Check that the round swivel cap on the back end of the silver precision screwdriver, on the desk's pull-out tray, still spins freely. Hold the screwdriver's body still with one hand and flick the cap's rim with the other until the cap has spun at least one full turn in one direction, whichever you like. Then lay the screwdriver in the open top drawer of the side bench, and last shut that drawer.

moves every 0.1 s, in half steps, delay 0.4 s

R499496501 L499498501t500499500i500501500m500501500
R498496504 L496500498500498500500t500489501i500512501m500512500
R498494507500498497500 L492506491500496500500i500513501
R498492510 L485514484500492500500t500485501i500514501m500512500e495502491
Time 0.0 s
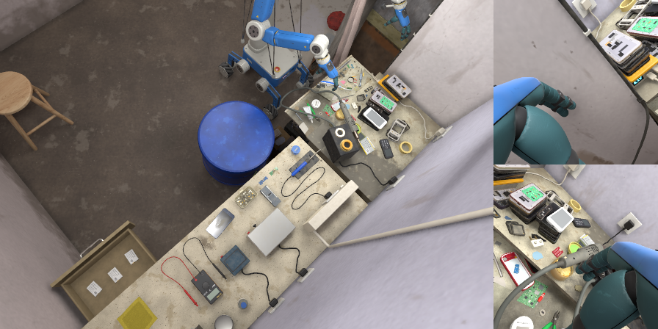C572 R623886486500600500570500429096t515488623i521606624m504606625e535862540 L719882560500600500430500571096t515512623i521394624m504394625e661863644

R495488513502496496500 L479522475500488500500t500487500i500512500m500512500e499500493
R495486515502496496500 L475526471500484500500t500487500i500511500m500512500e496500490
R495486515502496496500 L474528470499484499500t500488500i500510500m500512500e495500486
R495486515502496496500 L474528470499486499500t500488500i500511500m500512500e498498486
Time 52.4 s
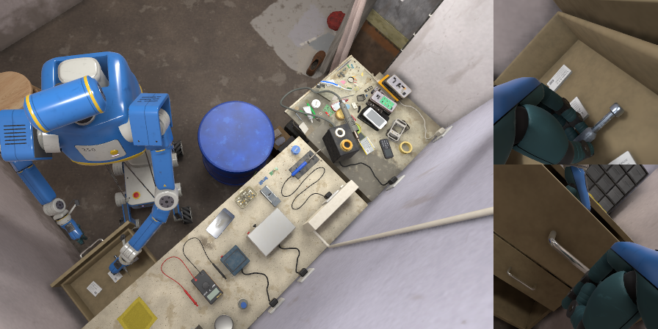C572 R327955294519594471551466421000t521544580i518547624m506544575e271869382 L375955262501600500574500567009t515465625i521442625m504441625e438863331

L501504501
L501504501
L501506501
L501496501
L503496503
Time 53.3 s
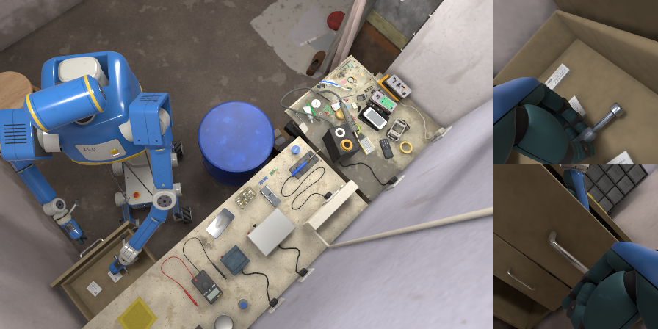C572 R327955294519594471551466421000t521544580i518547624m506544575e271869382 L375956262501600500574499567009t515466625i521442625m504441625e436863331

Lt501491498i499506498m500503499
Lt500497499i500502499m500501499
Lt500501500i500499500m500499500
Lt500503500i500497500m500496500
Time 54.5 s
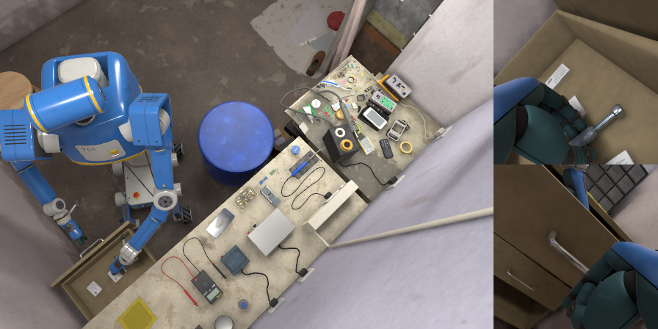C572 R327955294519594471551466421000t521544580i518547624m506544575e271869382 L375956262501600500574500567022t515472625i521435625m504435625e437863331

L503410503
L503398503
L501396504
L507394510
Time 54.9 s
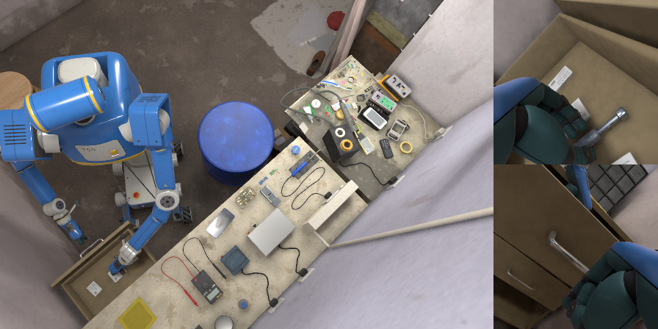C572 R327955294519594471551466421000t521544580i518547624m506544575e271869382 L375953262501600500574500567021t515471625i521435625m504435625e441862331

L516406523e557468496
L534426545
L549450566
L560470578
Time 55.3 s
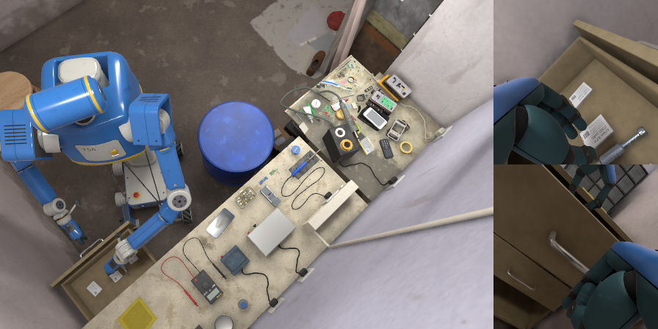C572 R327955294519594471551466421000t521544580i518547624m506544575e271869382 L375933262501600499574500567021t515471625i521435625m504435625e453858329

L560478578
L546484563
L531490545
L515494522
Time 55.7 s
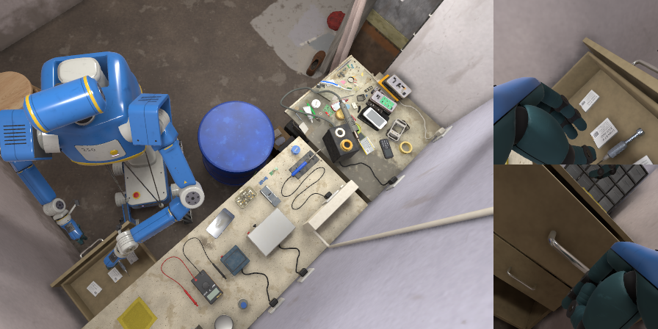C572 R327955294519594472551466421000t521544580i518547624m506544575e271869382 L381917271501600499574500567021t515471625i521435625m504435625e467853333

hold
hold
hold
R513498488
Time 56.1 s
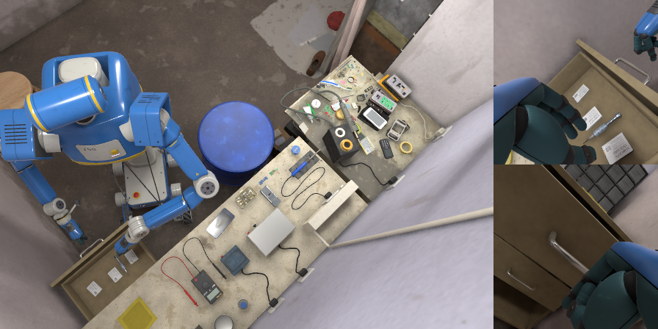C572 R328955294519594471551466421000t521544580i518547624m506544575e271869382 L391914284501600499574500567021t515471625i521435625m504435625e480853342

R525498474
R531498468
R528496471
R525496474
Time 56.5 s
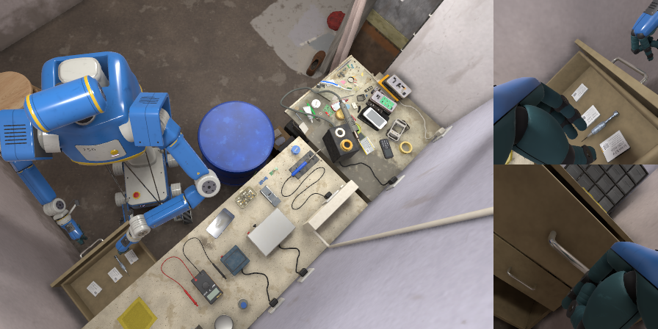C572 R327955294519594471551466421000t521544580i518547624m506544575e271869382 L392914285501600500574500567021t515471625i521435625m504435625e480852343

R523498475
R532498467
R548498452i499502501
R561498437i499506502
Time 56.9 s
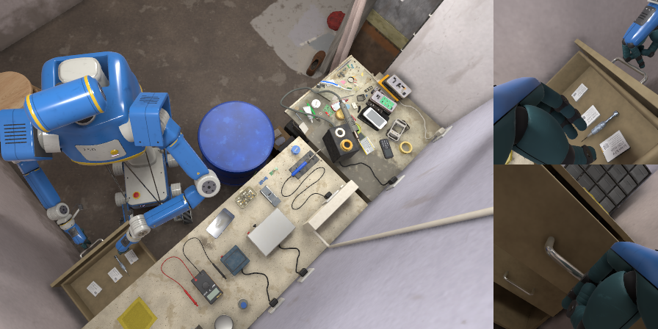C572 R333955288519594472551466421000t521544580i518547624m506544575e277874381 L392914285501600500574500567021t515471625i521435625m504435625e480852343

R567498431
R567498431i498509503
R565498432i499508503
R565498432i498510504
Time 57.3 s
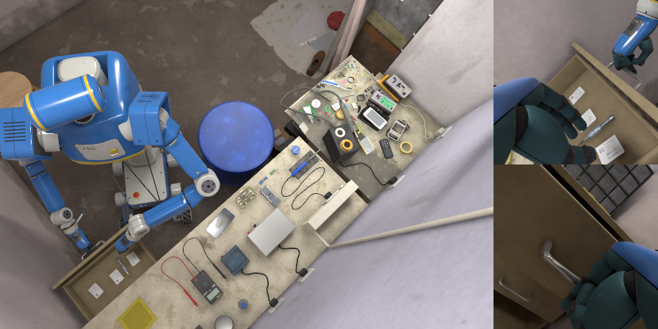C572 R338955282519594471551465421000t521543580i518543623m506543574e285878378 L391913285501600499574500567021t515471625i521435625m504435625e480852343

R567498431i498511504
R567498431i498512504
R565498432i498512504
R565498432i497514505
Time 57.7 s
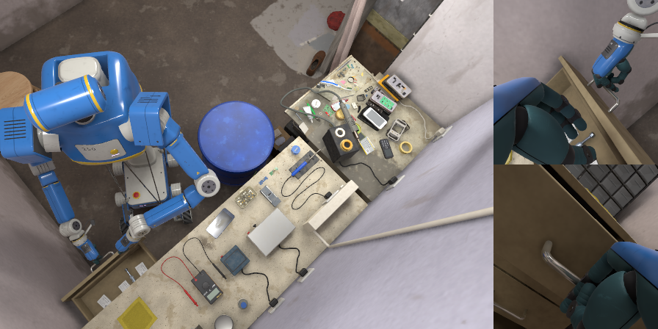C572 R350955269519594471551466421000t521544580i519540621m506544574e297884369 L392914285501600500574500567021t515471625i521435625m504435625e480852343

R563498432i497514505
R557498438
R547496450i498513503
R535496464i498514503
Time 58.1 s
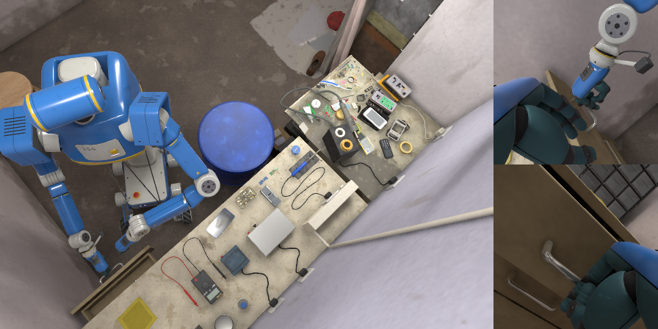C572 R363955256519594471551466421000t521544580i518542622m506544574e309885356 L392914285501600500574500567021t515471625i521435625m504435625e480852343

R523496475 L501498501
R513496482i497517504
Ri498511503
hold
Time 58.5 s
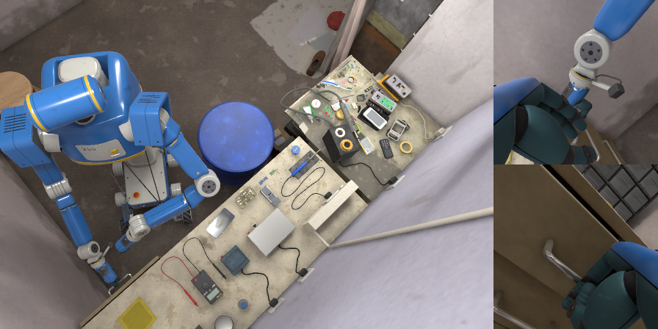C572 R373955245519594471551466421000t521544580i518546624m506544574e319883343 L392914285501600500574500567021t515471625i521435625m504435625e480852343

Ri499508502
Ri499507501
Ri499505501
R505496490i499505501
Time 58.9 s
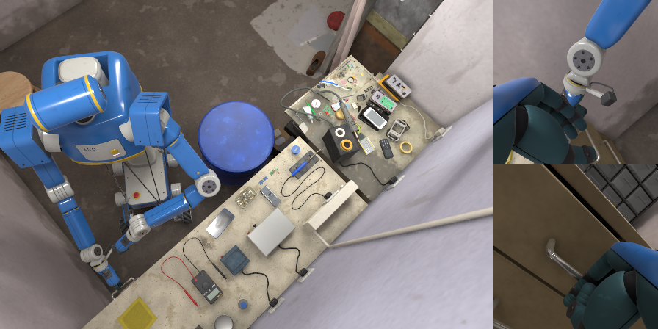C572 R376955242519594471551466421000t521544580i517551625m506544574e321882340 L392914285501600500574500567021t515471625i521435625m504435625e480852343

R506496489i499505502
R507496490i498509503
R507496490i499503502
R507496490i499502501
R507496490i500499500
R507496493i500499499
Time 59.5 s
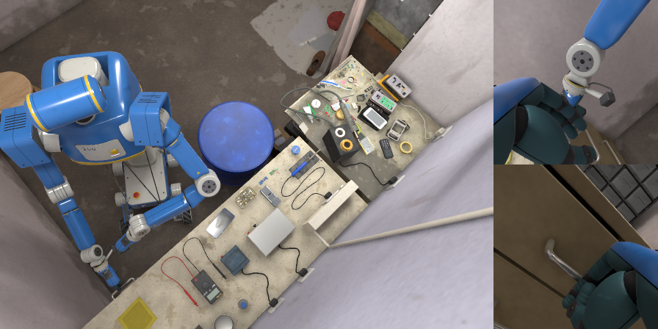C572 R376955242519594471551466421000t521544580i518547623m506544574e321882340 L392914285501600500574500567021t515471625i521435625m504435625e480852343

hold
R507496496
R509498495
hold
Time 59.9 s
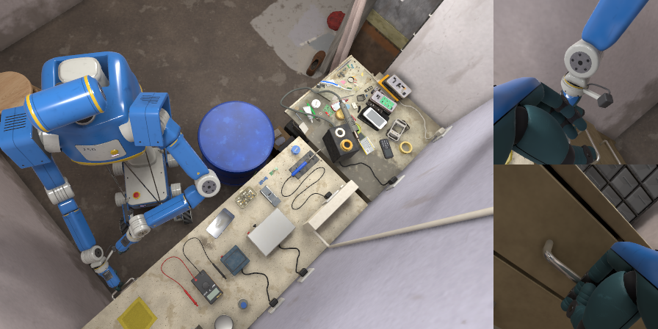C572 R377955240519594471551466421000t521544580i518543623m506544574e322881339 L392914285501600500574500567021t515471625i521435625m504435625e480852343

R501498501i499506503
hold
hold
hold
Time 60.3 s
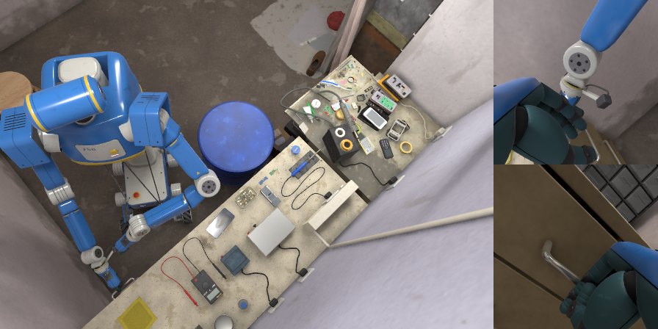C572 R377955240519594471551466421000t521544580i519538620m506544574e322881338 L392914285501600500574500567021t515471625i521435625m504435625e480852343

Ri499503501
hold
hold
R494496508i499503501
R482496522
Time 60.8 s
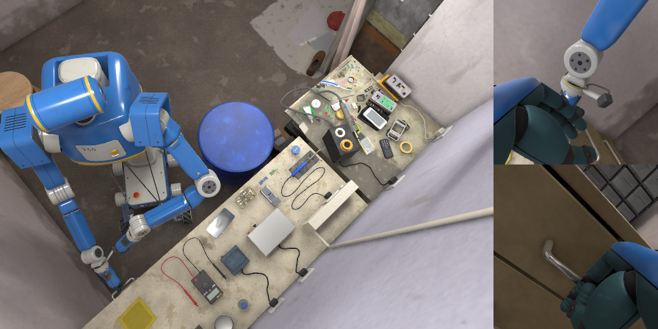C572 R377955240519594471551466421000t521544580i518541622m506544574e322881339 L392914285501600500574500567021t515471625i521435625m504435625e480852343

R462496541i500501501
R448494558i500501501
R442484564i500501501
R443472562i499502501
R450464555i499503501
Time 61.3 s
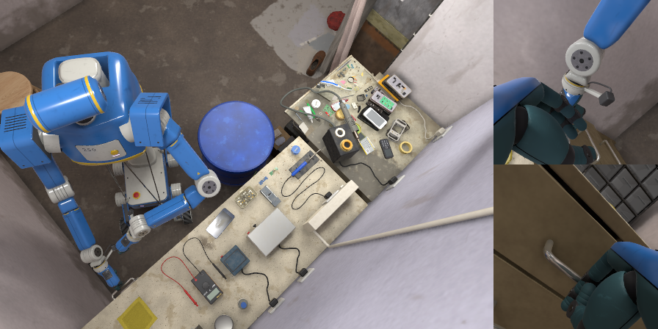C572 R375955242519594471551466421000t521544580i518543622m506544574e321882341 L392914285501600500574500567021t515471625i521435625m504435625e480852343

R459460547
R471464533
R481474524
R490486512
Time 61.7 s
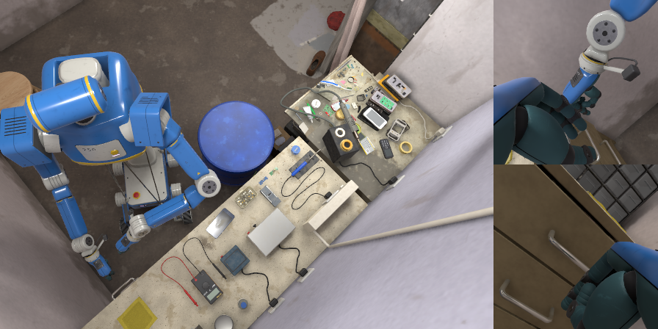C572 R364952254518594471551466421000t521544580i518545624m506544574e311886357 L392914285501600500574500567021t515471625i521435625m504435625e480852343

hold
hold
hold
hold
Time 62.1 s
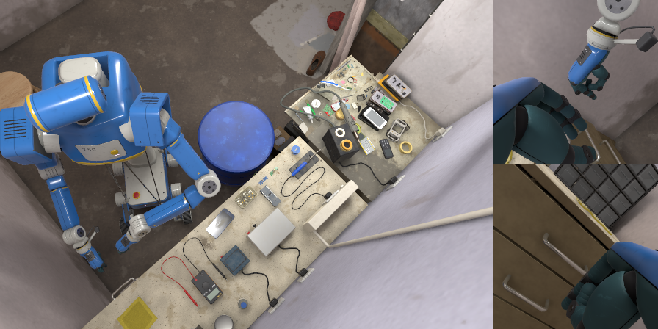C572 R357945262519594471551466421000t521544580i518546624m506544574e305886367 L392914285501600500574500567021t515471625i521435625m504435625e480852343

hold
hold
R500498500
hold
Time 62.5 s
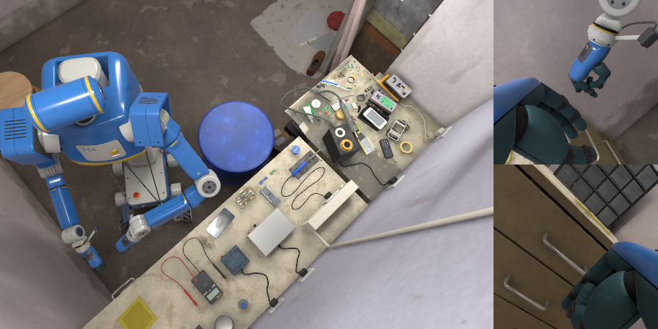C572 R357945262519594471551466421000t521544580i518546624m506544574e305886368 L392914285501600500574500567021t515471625i521435625m504435625e480852343

hold
hold
hold
hold
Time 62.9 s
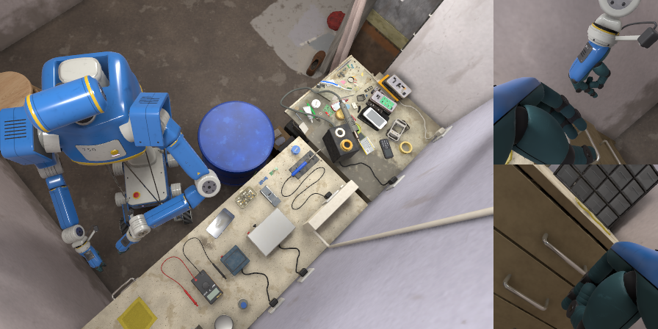C572 R357945262519594471551466421000t521544580i518546624m506544574e305886368 L392914285501600500574500567021t515471625i521435625m504435625e480852343

done
